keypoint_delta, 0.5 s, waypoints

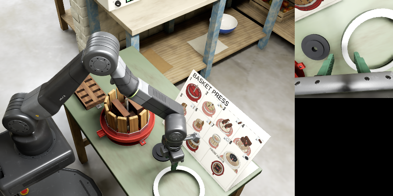R 107 1133 667, -1 100 0, 33 0 -94, 48. Base. Camera 1210, 1 75 66, 100 -1 0

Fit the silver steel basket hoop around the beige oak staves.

R498562499501500499502500500 B500500500
